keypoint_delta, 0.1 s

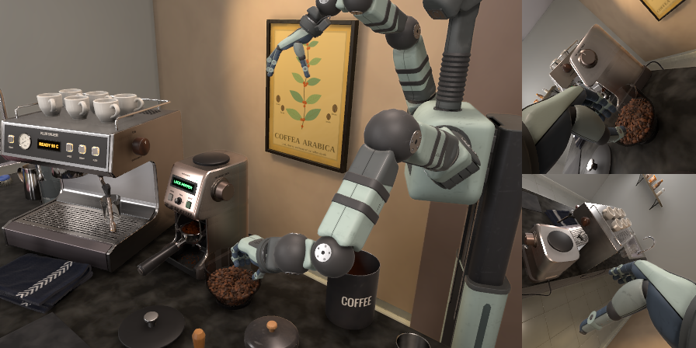R 74 138 1126, 0 100 0, -97 0 24, 81, tips 13 -10 103, 18 89 104, 3 90 105, -11 90 102. L -18 497 760, -23 91 34, 50 41 -76, 27, tips 13 -19 104, 18 -58 106, 3 -59 105, -10 -60 102. Camera 613, 0 35 94, 100 -1 0

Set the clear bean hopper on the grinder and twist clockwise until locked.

R500500500500500499500500499 L499526499497496506504502495t500496500i500503500m500504500r500504500
